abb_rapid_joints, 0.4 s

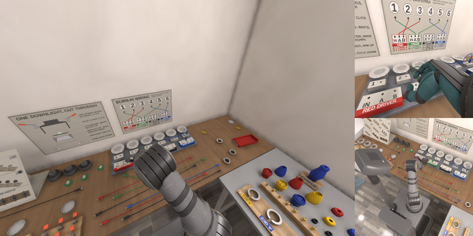R joints -37 35 -18 118 22 -30 55, 572 165 122, 50 53 -68, 78 -62 10, 11, tips 15 23 90, 15 56 91, 5 37 62. Torso joints 567. Base. Camera 20 123 757, 75 -34 -57, -42 -91 0
MoveAbsJ [-36.9,35.1,-17.9,117.5,22.3,-30.5,55.1], vmax, fine, tool0;
g_MoveTo 10.9;
Set_thumb [14.8,22.9,90.4];
Set_index [14.6,55.9,91.3];
Set_middle [5.5,36.9,61.9];
Set_torso [567.0];
Set_base [0.0,0.0,0.0];

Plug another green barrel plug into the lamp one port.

MoveAbsJ [-29.9,35.6,-8.9,114.2,-0.4,-23.9,57.3], vmax, fine, tool0;
g_MoveTo 11.1;
Set_thumb [15.4,22.6,90.3];
Set_index [14.4,55.9,91.0];
Set_middle [5.5,36.9,62.0];
Set_base [0.0,-0.1,0.0];
